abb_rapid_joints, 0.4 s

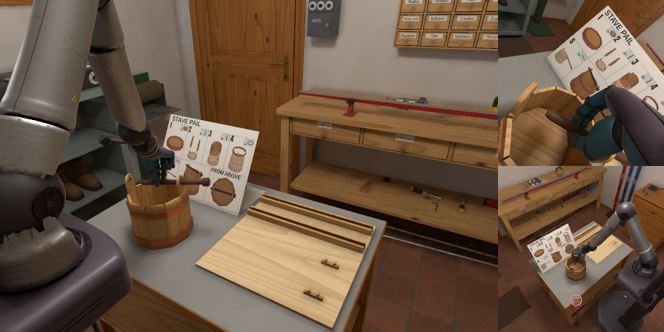R joints -17 39 11 116 25 -13 -29, 487 234 192, 0 0 -100, 89 46 0, 12, tips 15 33 124, 23 60 125, 7 60 125, -10 41 59, -21 40 53. Torso joints 842. Base. Camera -78 -475 669, 74 49 -46, 54 -84 -3
MoveAbsJ [-17.2,38.7,11.5,115.8,24.6,-12.5,-29.3], vmax, fine, tool0;
g_MoveTo 12.3;
Set_thumb [15.2,32.9,123.9];
Set_index [23.1,60.0,124.8];
Set_middle [6.7,60.2,125.0];
Set_ring [-9.5,40.6,58.5];
Set_little [-21.2,39.9,53.2];
Set_torso [842.2];
Set_base [0.0,0.0,0.0];

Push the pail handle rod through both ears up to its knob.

MoveAbsJ [-17.9,38.5,11.6,115.3,26.0,-11.7,-28.3], vmax, fine, tool0;
g_MoveTo 0.0;
Set_thumb [16.1,38.3,122.3];
Set_index [22.6,57.1,124.0];
Set_middle [6.6,57.6,124.0];
Set_ring [-9.6,40.8,58.3];
Set_little [-21.1,40.8,52.5];
Set_base [0.1,0.2,0.0];
